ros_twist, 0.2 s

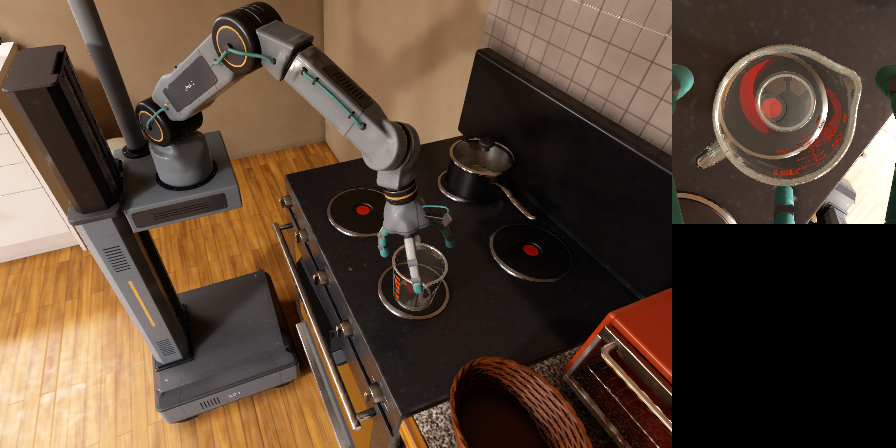R 464 -552 1031, 20 -27 -94, -98 -7 -19, 141, tips 0 -78 146, 68 39 147, -67 39 146. Camera 113 -1005 1656, 26 67 -69, 93 -36 0

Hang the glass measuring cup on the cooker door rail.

twist: {linear: {x: 0.007, y: -0.011, z: -0.098}, angular: {x: 0.00, y: 0.00, z: 0.00}}
gripper: {position: 0.141}
thumb: {thumb_x: 0.000, thumb_y: 0.000, thumb_z: 0.000}
index: {index_x: 0.000, index_y: 0.000, index_z: 0.000}
middle: {middle_x: 0.000, middle_y: 0.000, middle_z: 0.000}
